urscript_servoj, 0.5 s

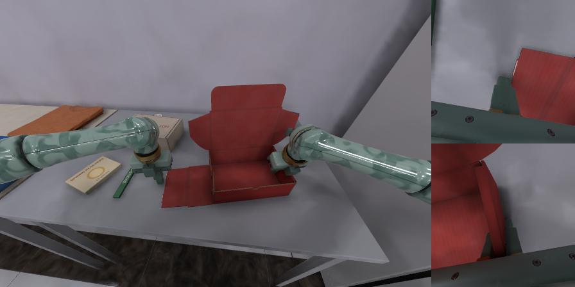R joints 84 51 -77 112 90 -96 83, 561 -227 20, 35 3 -94, 11 -99 1, 9. L joints 99 43 -91 106 116 -104 102, 516 195 19, 1 1 -100, 11 -99 0, 0. Torso joints 202. Base. Head 0 40. Camera 213 0 444, 76 0 -64, 0 -100 0
servoj([1.4747, 0.8964, -1.3376, 1.9608, 1.5716, -1.6794, 1.4501]) # right
rq_move(234) # right
servoj([1.7212, 0.7560, -1.5949, 1.8424, 2.0303, -1.8127, 1.7751]) # left
rq_move(255) # left
set_torso([0.202])
set_base([0.000, 0.000, 0.0000])
set_head([-0.0012, 0.7010])

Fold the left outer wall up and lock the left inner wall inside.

servoj([1.4536, 0.9017, -1.3380, 1.9729, 1.5169, -1.6516, 1.4558]) # right
rq_move(255) # right
servoj([1.7073, 0.7197, -1.6030, 1.8172, 2.0177, -1.8012, 1.7887]) # left
set_base([0.000, 0.000, 0.0005])
